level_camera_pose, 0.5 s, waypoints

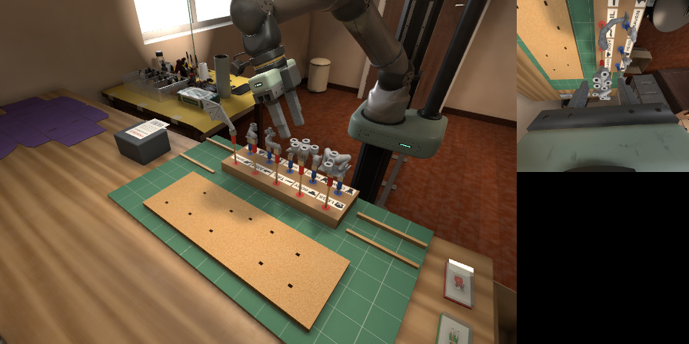R 70 270 508, 37 90 -22, 54 -2 84, 54. Base. Camera 491, 0 61 79, 100 0 0
R517567377537590478554498584054 B500500500

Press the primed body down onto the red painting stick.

R520568375539588473560498580054
